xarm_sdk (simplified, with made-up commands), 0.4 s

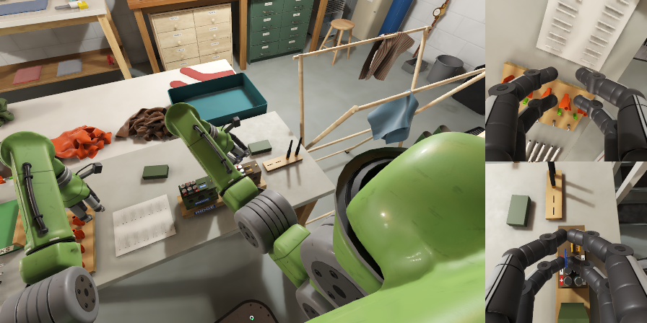R 506 -299 1051, -10 -61 -78, -99 16 -1, 0, tips 18 -5 146, 18 8 146, -18 7 147, -18 -8 146. L 587 163 1019, 0 0 -100, -98 -18 0, 19, tips 18 18 146, 18 -17 146, -18 -18 147, -18 17 147. Base. Camera 98 -41 1619, 52 -34 -78, -54 -84 0
right.set_servo_cartesian([505.8, -299.3, 1051.1, -179.4, -38.4, -99.8])
right.set_gripper_position(0)
right.move_thumb(18.5, -4.9, 146.5)
right.move_index(18.4, 7.9, 146.0)
right.move_middle(-18.4, 6.5, 146.7)
right.move_ring(-18.4, -7.9, 146.3)
left.set_servo_cartesian([586.7, 162.9, 1019.0, -179.9, -0.1, -79.5])
left.set_gripper_position(127)
left.move_thumb(18.4, 17.6, 146.5)
left.move_index(18.4, -17.3, 146.5)
left.move_middle(-18.4, -17.8, 146.7)
left.move_ring(-18.4, 17.2, 146.7)
base.move(0.0, 0.0, 0.0)

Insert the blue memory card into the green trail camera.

right.set_servo_cartesian([517.1, -188.6, 1036.4, -183.5, -38.0, -97.7])
right.move_thumb(18.5, -2.1, 145.3)
right.move_index(18.4, 3.1, 144.2)
right.move_middle(-18.4, 0.7, 144.5)
right.move_ring(-18.4, -2.9, 144.5)
left.set_servo_cartesian([586.6, 163.0, 1019.1, -179.9, -0.2, -79.5])
left.set_gripper_position(131)
left.move_thumb(18.4, 17.7, 146.5)
left.move_index(18.4, -16.8, 146.6)
left.move_middle(-18.4, -17.4, 146.7)
left.move_ring(-18.4, 17.5, 146.8)
